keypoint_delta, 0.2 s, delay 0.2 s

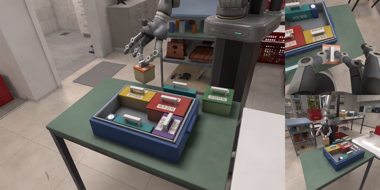R -23 359 816, -47 83 -30, -65 -10 75, 8, tips 0 -17 175, 30 97 175, 0 13 177, -30 97 175. Camera 1287, -5 56 83, 100 9 0

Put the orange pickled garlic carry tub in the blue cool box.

R499466480499499503508501491t500518492i500499501m500474487r500498501
